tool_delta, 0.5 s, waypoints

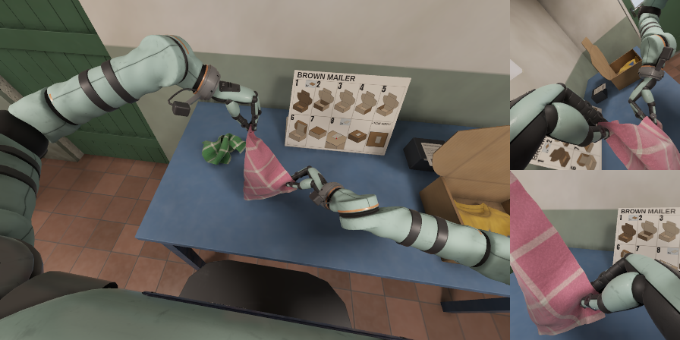R 96 503 306, -71 67 20, 22 -6 97, 0, tips 13 34 105, 17 43 106, 4 40 106. L -9 335 353, 28 96 -9, -95 26 -17, 0, tips 12 -32 105, 18 -43 106, 3 -38 105. Base. Head 9 54. Camera 704, 0 82 57, 100 0 0

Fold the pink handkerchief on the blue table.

R494500473504484495500t501514495i499491497m500495497 L505518507499496471501t502488496i499508497m500503498
